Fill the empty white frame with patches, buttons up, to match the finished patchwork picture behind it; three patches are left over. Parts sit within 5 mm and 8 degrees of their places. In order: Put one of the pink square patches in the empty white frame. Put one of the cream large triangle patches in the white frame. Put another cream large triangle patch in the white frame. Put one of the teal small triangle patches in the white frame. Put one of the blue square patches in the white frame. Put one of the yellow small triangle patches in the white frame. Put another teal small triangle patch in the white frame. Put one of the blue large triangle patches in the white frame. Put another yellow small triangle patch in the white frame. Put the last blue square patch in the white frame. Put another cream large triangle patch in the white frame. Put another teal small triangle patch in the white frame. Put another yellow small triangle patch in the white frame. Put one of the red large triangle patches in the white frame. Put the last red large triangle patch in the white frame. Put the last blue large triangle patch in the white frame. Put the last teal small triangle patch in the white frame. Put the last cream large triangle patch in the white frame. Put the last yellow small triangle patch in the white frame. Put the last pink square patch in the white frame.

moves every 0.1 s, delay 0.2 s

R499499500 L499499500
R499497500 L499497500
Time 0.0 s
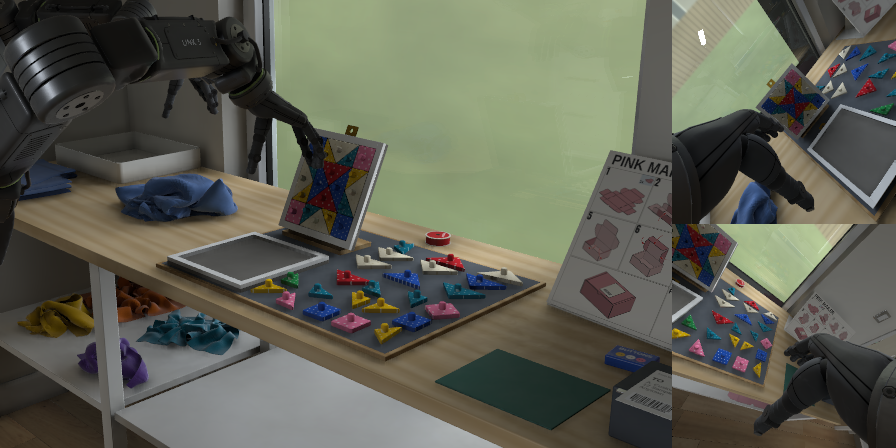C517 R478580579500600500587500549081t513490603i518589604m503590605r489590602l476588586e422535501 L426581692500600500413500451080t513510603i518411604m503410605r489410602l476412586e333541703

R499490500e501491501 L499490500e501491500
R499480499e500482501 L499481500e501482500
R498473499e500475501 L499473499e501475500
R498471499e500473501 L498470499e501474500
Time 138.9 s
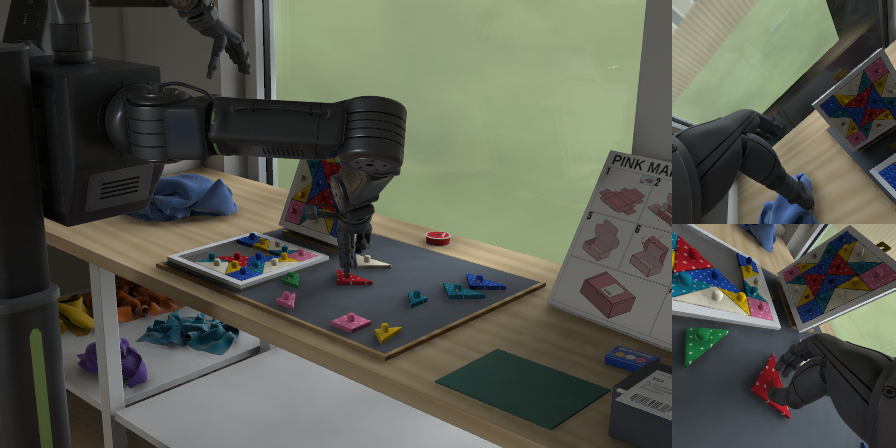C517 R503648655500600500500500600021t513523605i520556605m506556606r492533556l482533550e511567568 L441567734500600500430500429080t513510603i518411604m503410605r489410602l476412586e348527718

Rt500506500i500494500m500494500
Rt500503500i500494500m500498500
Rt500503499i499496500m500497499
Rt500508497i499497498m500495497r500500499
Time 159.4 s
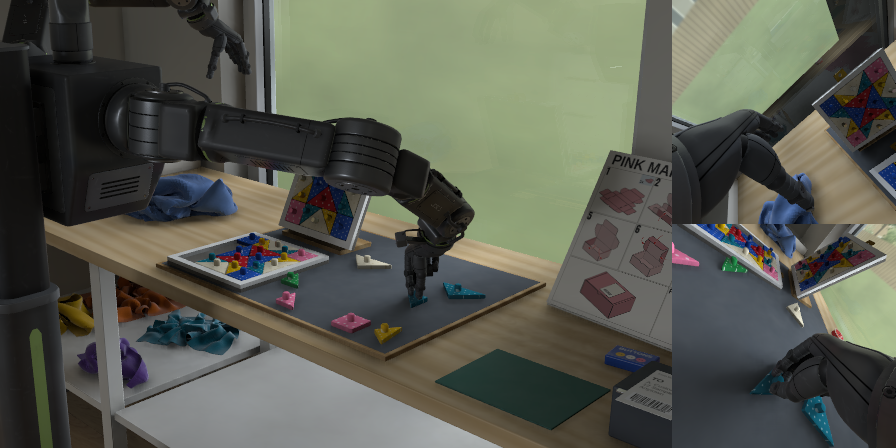C517 R534650630500600500474500596007t513529605i521547606m505550606r492534555l482533550e507572553 L441567734500600500430500429080t513510603i518411604m503410605r489410602l476412586e348527718

R499497500l501500498
R499487500r500500498l501501498
R497476501r500500498l500500498
R490472507
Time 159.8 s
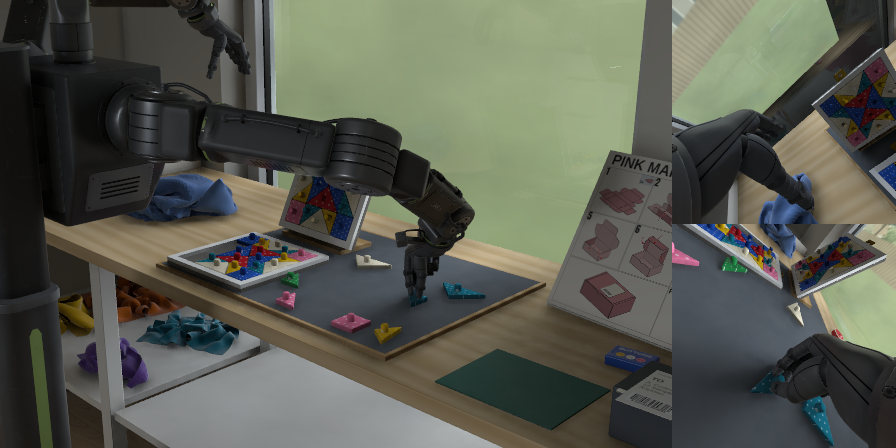C517 R534650630500600500474500596005t513530604i521547605m505550605r492534553l483533547e507572553 L441567734500600500430500429080t513510603i518411604m503410605r489410602l476412586e348527718

R480474514r500500498l500500498e501486499
R467482525e503487506
R456489534
R447495542
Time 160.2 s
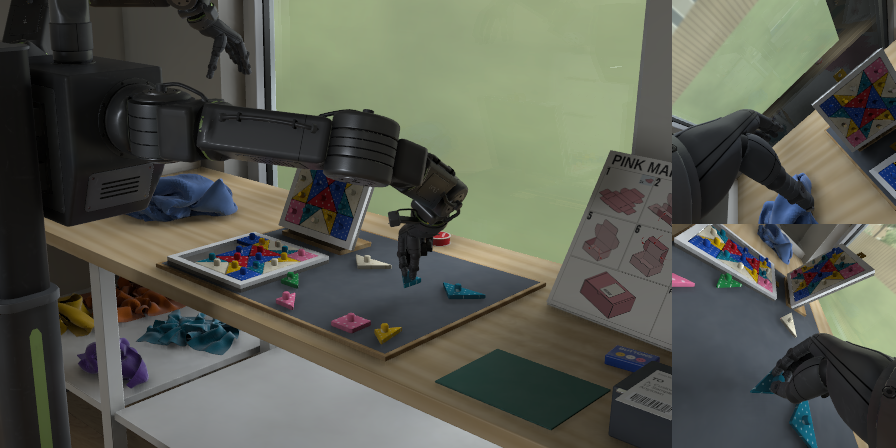C517 R530641633500600500474500597005t513530604i521547605m505550605r492534550l482533545e506569551 L441567733500600500430500429080t513510603i518411604m503410605r489410602l476412586e348527718

R442497546r500501499l500501499
R439499547
R438499548
R438499548
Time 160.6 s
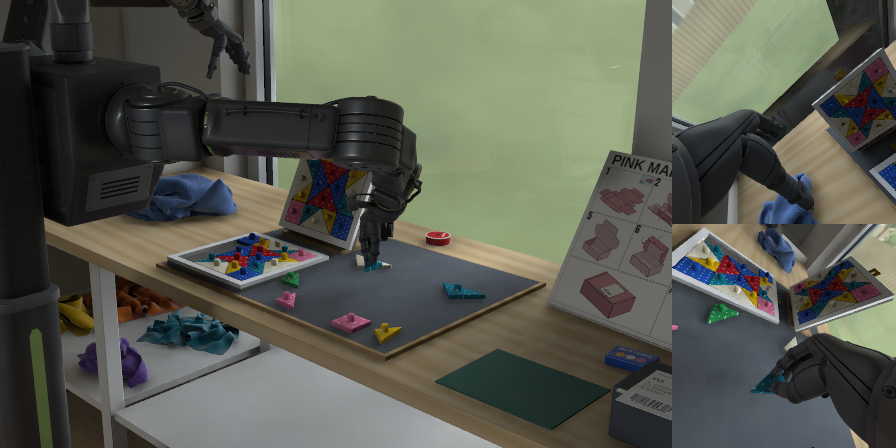C517 R512640648501600500474500596005t513530604i521547605m505550605r492534549l482534544e509565558 L441567734500600500430500429080t513510603i518411604m503410605r489410602l476412586e348527718

R438499548
R438499548
R438499547
R438499548
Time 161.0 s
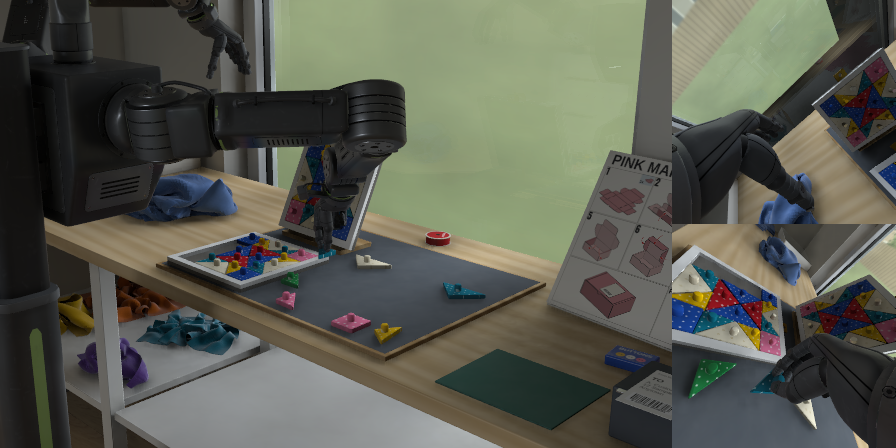C517 R490640665501600500473500596005t513530604i521547605m505550605r492535549l482534544e511562576 L441567734500600500430500429080t513510603i518411604m503410605r489410602l476412586e348527718

R439499548
R439499548
R441500546e478514561
R449502540
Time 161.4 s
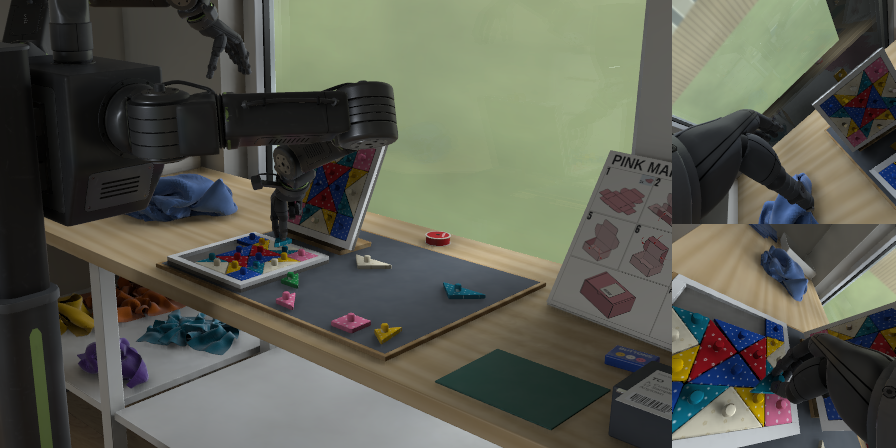C517 R468639682501600500473500596005t513530604i521547605m505550605r492535549l482534544e509566597 L441567734500600500430500429080t513510603i518411604m503410605r489410602l476412586e348527718

R459504532
R472504521
R483504512
R492503505
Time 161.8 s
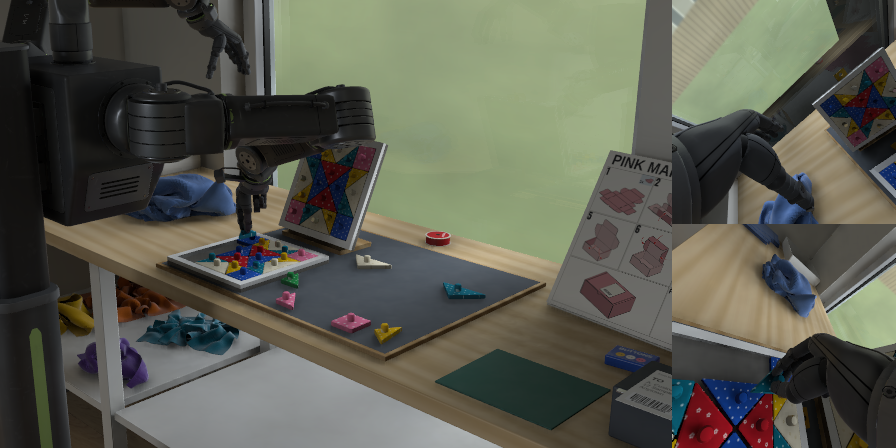C517 R451640696500600500473500596005t513530604i521547605m505550605r492535549l482534544e501570616 L441567734500600500430500429080t513510603i518411604m503410605r489410602l476412586e348527718

hold
hold
hold
hold
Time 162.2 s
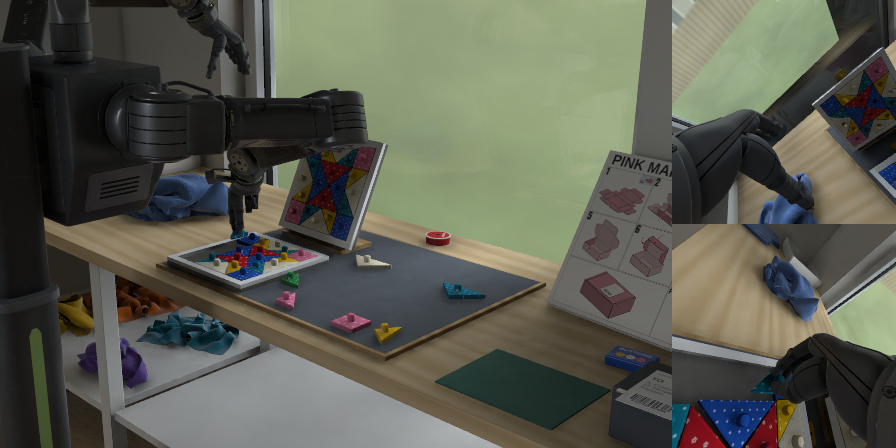C517 R447641698500600500474500596005t513530604i521547605m505550605r492535549l482534544e499572621 L441567734500600500430500429080t513510603i518411604m503410605r489410602l476412586e348527718

R500499499
R501499499
R502499498
hold
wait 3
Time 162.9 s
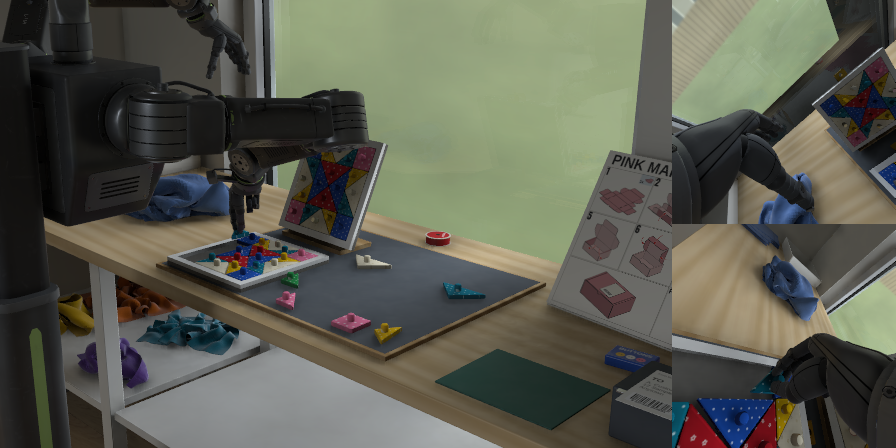C517 R448641698500600500474500596005t513530604i521547605m505550605r492535549l482534544e499572620 L441567734500600500430500429080t513510603i518411604m503410605r489410602l476412586e348527718

R499505498500498500500
R499511498500496500500
R499512498
R500508498
R500504499
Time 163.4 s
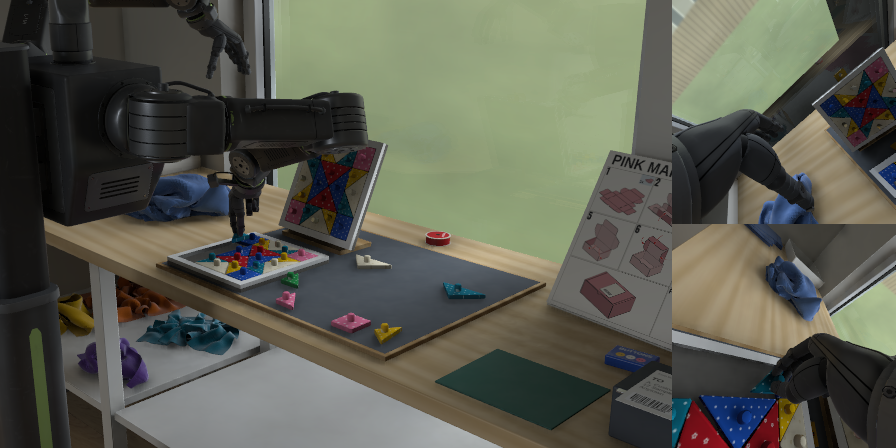C517 R448644698500600500471500596005t513530604i521547605m505550605r492535549l482534544e499573620 L441567734500600500430500429080t513510603i518411604m503410605r489410602l476412586e348527718

R500501499
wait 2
R500500498500501500500
R500500498500503500500
R500502498501504500500
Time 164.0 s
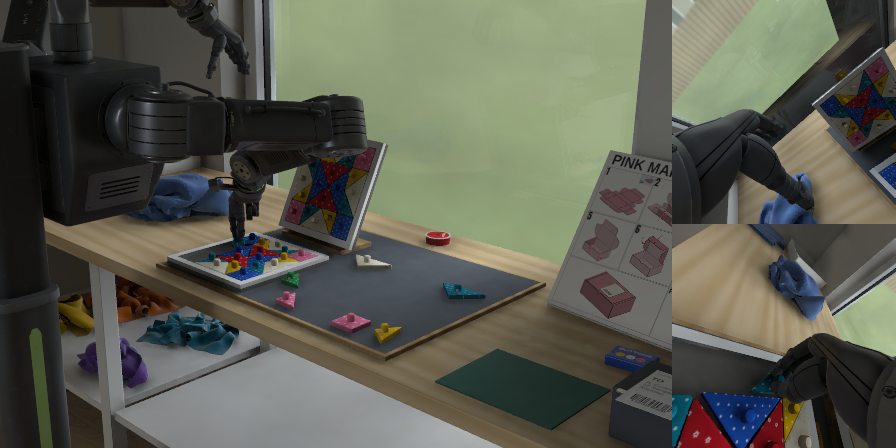C517 R448645698500600500470500595005t513530604i521547605m505550605r492535549l482534544e498575621 L441567734500600500430500429080t513510603i518411604m503410605r489410602l476412586e348527718

R499504499
R499505499500501500500
R500505499
R501504499
